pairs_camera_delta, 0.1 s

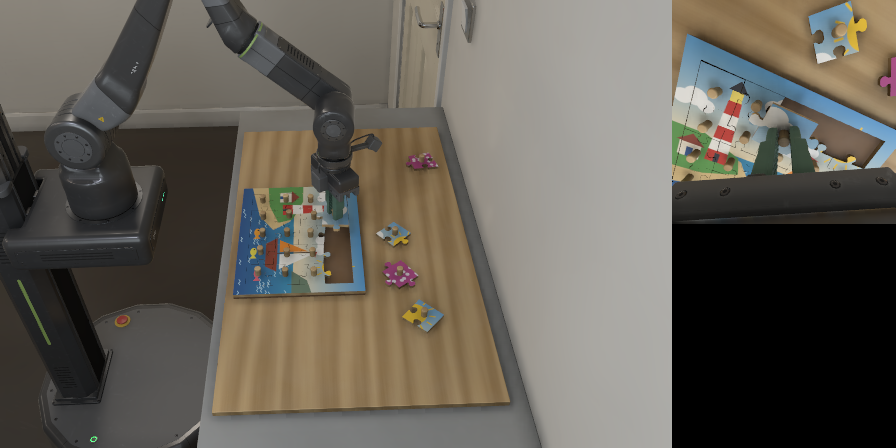R -2 -28 1360, 0 74 68, 52 58 -63, 12. Base. Camera 975, -1 -74 -67

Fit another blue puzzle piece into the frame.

position x=+3 y=+17 z=-3 rotation rx=-0.2 ry=-0.4 rz=-0.5 grip=-12 | base forward=+0 left=+0 turn_left=+0.0
